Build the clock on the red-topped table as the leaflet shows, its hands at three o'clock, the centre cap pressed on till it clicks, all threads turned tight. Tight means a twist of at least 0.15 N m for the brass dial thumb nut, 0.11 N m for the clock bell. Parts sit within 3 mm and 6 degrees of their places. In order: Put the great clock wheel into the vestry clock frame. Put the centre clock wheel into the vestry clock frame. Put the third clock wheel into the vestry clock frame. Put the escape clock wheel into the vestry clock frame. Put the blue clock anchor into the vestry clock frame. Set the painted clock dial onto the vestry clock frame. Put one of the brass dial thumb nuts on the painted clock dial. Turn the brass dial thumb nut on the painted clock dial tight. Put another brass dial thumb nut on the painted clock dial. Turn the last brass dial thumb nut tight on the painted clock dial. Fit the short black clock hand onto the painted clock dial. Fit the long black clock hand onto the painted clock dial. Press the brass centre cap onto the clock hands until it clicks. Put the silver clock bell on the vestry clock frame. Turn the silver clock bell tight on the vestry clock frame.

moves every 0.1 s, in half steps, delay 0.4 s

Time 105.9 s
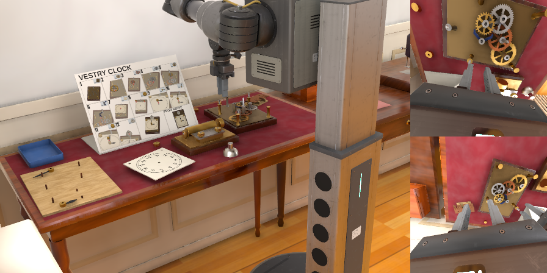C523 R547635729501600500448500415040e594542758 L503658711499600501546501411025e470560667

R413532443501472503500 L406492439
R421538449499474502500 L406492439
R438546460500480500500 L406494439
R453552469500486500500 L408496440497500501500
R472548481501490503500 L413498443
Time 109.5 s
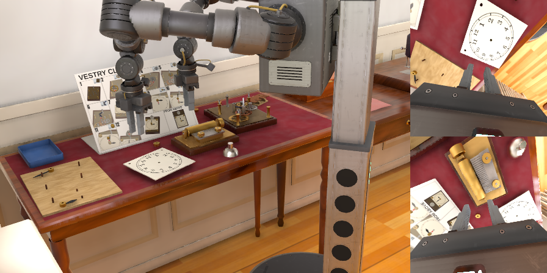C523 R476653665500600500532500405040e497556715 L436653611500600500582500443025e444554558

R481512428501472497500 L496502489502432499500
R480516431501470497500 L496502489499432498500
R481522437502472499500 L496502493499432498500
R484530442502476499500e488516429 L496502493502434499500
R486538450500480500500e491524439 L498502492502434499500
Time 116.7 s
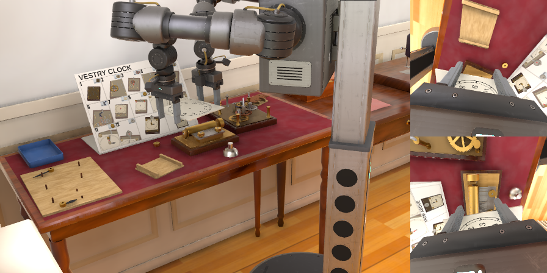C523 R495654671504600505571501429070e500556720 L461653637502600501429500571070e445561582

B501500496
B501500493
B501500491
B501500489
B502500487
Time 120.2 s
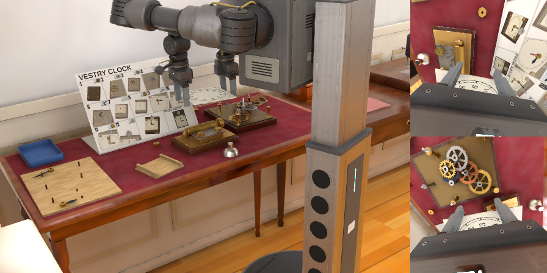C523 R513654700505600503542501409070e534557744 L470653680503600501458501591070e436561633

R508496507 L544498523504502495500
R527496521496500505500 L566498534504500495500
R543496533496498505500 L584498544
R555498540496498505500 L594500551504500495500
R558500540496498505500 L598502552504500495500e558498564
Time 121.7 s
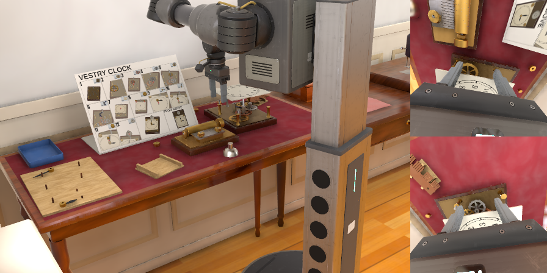C523 R547660722504600503548500412070e568563767 L505660700502600500452501588070e463566660

R485498492 L522498508504502495500
hold
L520496507
hold
hold
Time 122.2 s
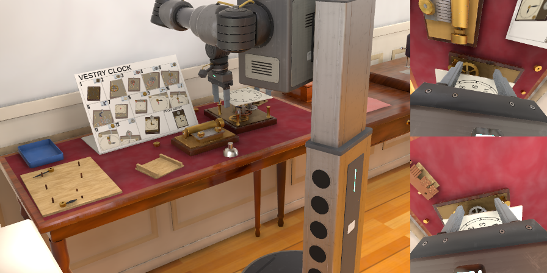C523 R548664723505600503548500412070e569566767 L506664700503600501452500588070e464568661

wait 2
R485498492 L522498508
R485500492499502504500 L522502508
R487502494 L523504510507504495500
R487502494499502504500 L523504510
R487502494 L523504510
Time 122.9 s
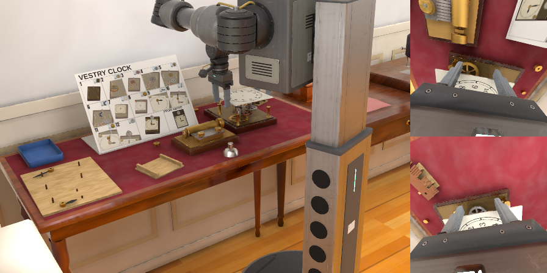C523 R548664723505600503548500412070e569566767 L506664700503600501452500588070e464569661

R485504492 L523506507
R485506492 L523508507
R484508491 L520508507
R484508491 L520508507
R484508491 L520508507
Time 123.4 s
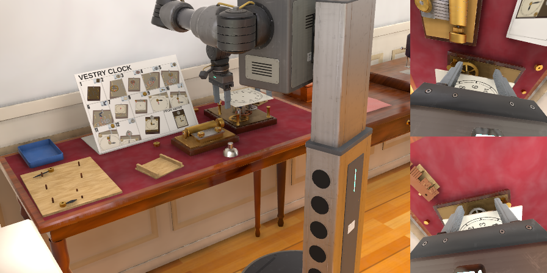C523 R548665723505600504547501412070e569567767 L506665701502600502453499588070e465570661

R485508492 L520508507
R485508492 L520508507
R485508492 L520508507
R484508491 L520508507
R484508491 L520508507
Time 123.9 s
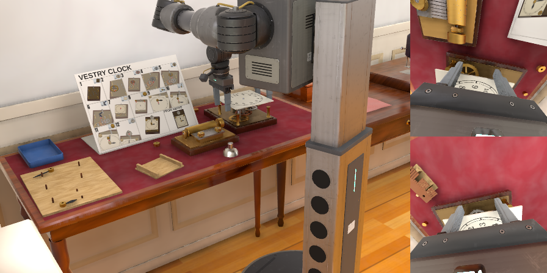C523 R548668723505600504547501412070e569570767 L506668701502600502453499588070e465572661

R484508491 L520508507
R484506494 L520508507
R484508494 L520508507
R485508492 L520508507
R484508491 L522510506
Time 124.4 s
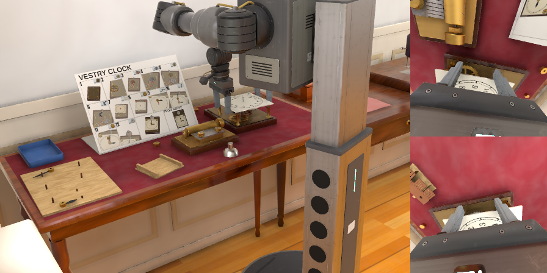C523 R548671723505600504547501412070e568572767 L506671701503600502453499588070e465574662

R484504491
L520502507
R484500491
hold
hold
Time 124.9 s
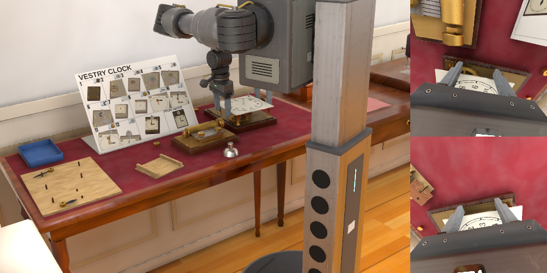C523 R548673723505600504547501412070e569574767 L506673701502600502453499588070e466576662

R493500496 L513500503
R500500500 L506498500
R506494502 L498492496
R510482506 L492482493
R509460505 L492462493
R504442501 L497444497
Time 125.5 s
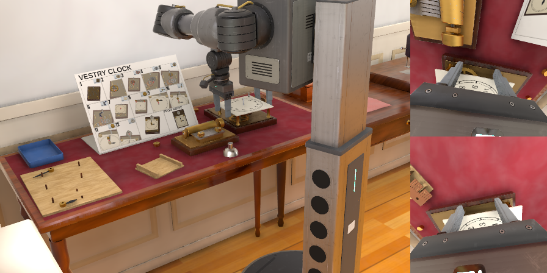C523 R548673723504600503547501412070e570575768 L506674701504600503453499588070e465576661

R501446498 L500446497e493456496
R501460498 L498460499e497466497
R500480500 L500480500e496480499
L499492502
hold
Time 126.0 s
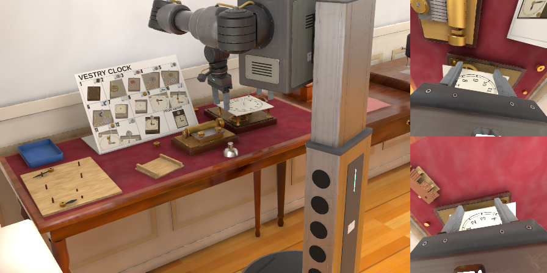C523 R550665724503600503547501412070e573569769 L505665700505600504454498589070e462571660

R500500500
hold
R497494500500500500473
R490488502500498500500
R471484509500492500500
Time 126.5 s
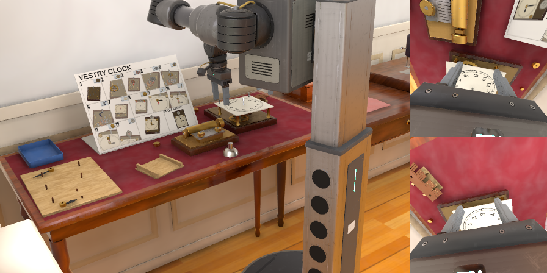C523 R550661724503600503547501412070e574564769 L505661700505600504454499589070e462567659

R444484518500484500500e481478491
R421488526498478499500e472478489
R407492530498474499500e464484487
R399496534499470502500
R396500537499468502500
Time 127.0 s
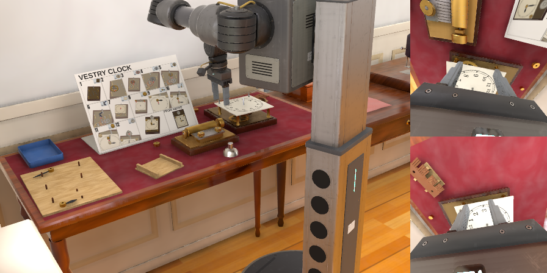C523 R544658726503600503552501415043e572561768 L505661700505600504454499589070e462567659

R399506536499468502500
R396508537499468502500
R397514535499468502500e441506470
R400520535500470503500e440506466
R400528535500470503500
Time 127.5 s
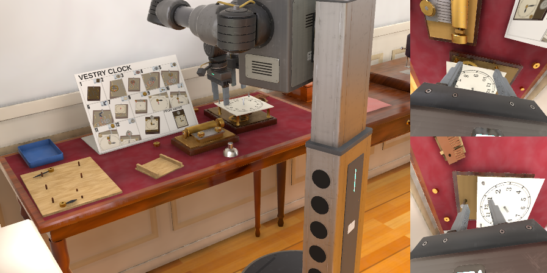C523 R519658735503600502572499431043e561559764 L505661700505600504454499589070e462567659

R403536532500472503500
R410546530499476502500
R421556524500482503500
R439558518502488501500
R458556511502492501500
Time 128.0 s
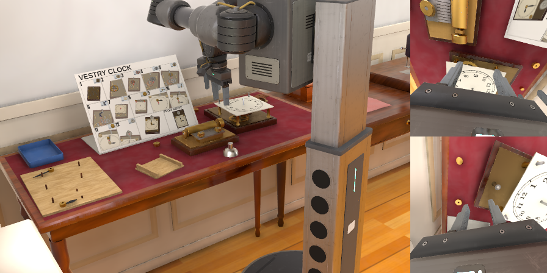C523 R495663743502600500587499451043e548562756 L505661700505600504454499589070e462567659

R476546506
R492538503
R499524502
R502512501
hold
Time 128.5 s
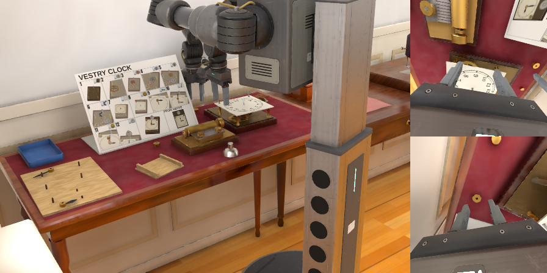C523 R479677748501600500593499463043e532576742 L505661700505600504454499589070e462567659

hold
R500506500
R500514500
R503526500
R503534500
R503532500
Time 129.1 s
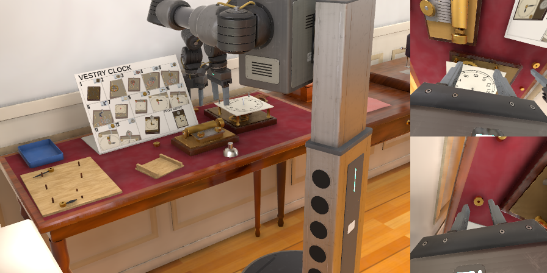C523 R478680748501600500593500463043e531579742 L505661700505600504454499589070e462567659

R500522500
hold
hold
hold
R500500500500500500460
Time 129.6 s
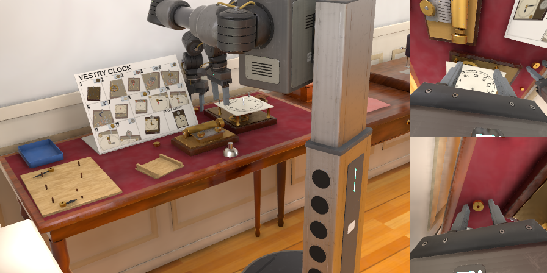C523 R479687748501600500593499462043e530584740 L505661700505600504454499589070e462567659

R500500500500500500460
R500500500500500500460
R500500500500500500473
hold
hold
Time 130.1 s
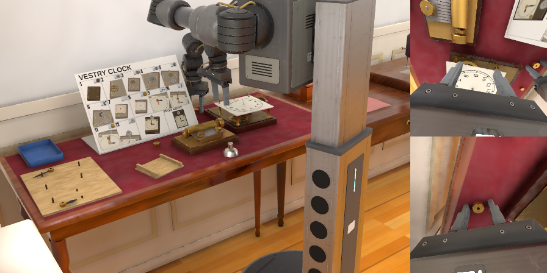C523 R479688748501600500593500463027e530585740 L505661700505600504454499589070e462567659

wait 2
R500488500
R501472498
R504450498500498500500
R511432496500494500500
R522424496500486500500
R535428491500478500500
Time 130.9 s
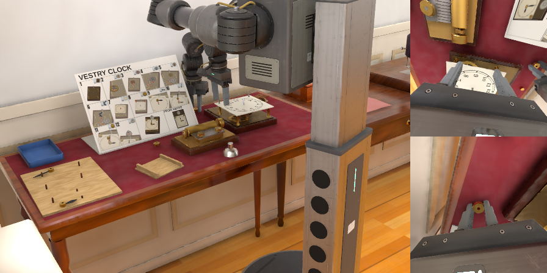C523 R479686748500600500593500463024e531583741 L505661700505600504454499589070e462567659

R549438487498470499500
R560448486498462499500
R574458485498454499500
R585468482498446499500
R596482478500440497500
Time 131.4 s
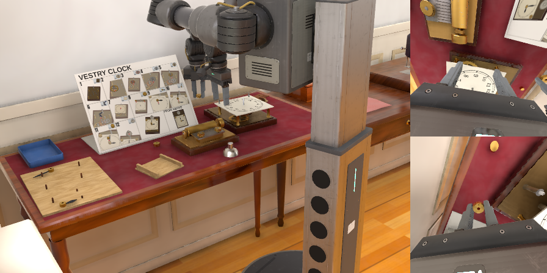C523 R485668746500600501597500477024e539568750 L505661700505600504454499589070e462567659

R603490476501436498500
R606496476498434499500
R606498476498434499500e570498535
R602500478498438499500e572510534
R591500478498444499500e558508525
